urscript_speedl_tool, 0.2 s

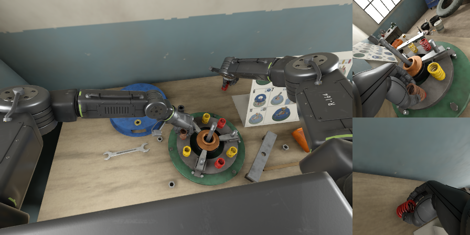R 262 594 574, 0 100 0, 59 0 80, 24, tips 13 21 104, 18 57 105, 3 57 105, -10 52 102, -23 54 92. L 29 552 266, 0 100 0, -100 0 0, 23, tips 13 -21 104, 18 -56 105, 3 -57 105, -10 -51 102, -23 -52 92. Base. Camera 1457, 0 85 52, 100 0 0

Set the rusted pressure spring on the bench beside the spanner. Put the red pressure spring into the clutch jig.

speedl(in_tool([0.002, -0.047, -0.077, 0.00, 0.00, -0.26]), a=5) # right
rq_move(228) # right
set_thumb([0.001, 0.006, 0.001]) # right
set_index([-0.004, -0.014, -0.005]) # right
set_middle([0.000, -0.005, 0.000]) # right
set_ring([0.000, -0.007, 0.000]) # right
set_little([0.000, -0.005, 0.000]) # right
speedl(in_tool([0.044, 0.049, -0.094, 0.00, 0.00, 0.00]), a=5) # left
rq_move(231) # left
set_thumb([0.003, -0.008, -0.005]) # left
set_index([0.000, 0.000, 0.000]) # left
set_middle([0.000, 0.000, 0.000]) # left
set_ring([0.000, 0.000, 0.000]) # left
set_little([0.000, 0.000, 0.000]) # left
set_base([0.000, 0.000, 0.00])
